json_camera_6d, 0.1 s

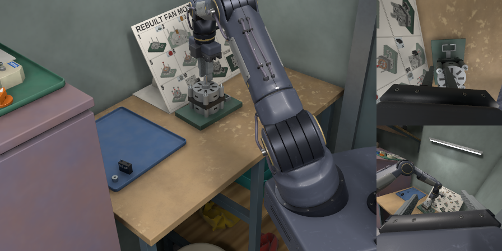R 449 -388 1149, -94 -9 33, 25 -84 48, 110. L 56 -161 1514, 6 82 57, 56 45 -69, 26. Base. Camera 857, -5 -82 -58
{"right": {"position": [0.449, -0.388, 1.149], "rotation": [-0.233, -0.537, -0.811, 0.248, -0.839, 0.484], "gripper": 0.110}, "left": {"position": [0.056, -0.161, 1.514], "rotation": [0.825, -0.362, 0.434, 0.563, 0.450, -0.694], "gripper": 0.026}, "base": [0.000, 0.000, 0.000]}

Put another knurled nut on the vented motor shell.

{"right": {"position": [0.449, -0.388, 1.149], "rotation": [-0.233, -0.536, -0.812, 0.248, -0.840, 0.483], "gripper": 0.110}, "left": {"position": [0.055, -0.171, 1.506], "rotation": [0.671, -0.460, 0.582, 0.740, 0.364, -0.566], "gripper": 0.026}, "base": [0.000, 0.000, 0.000]}
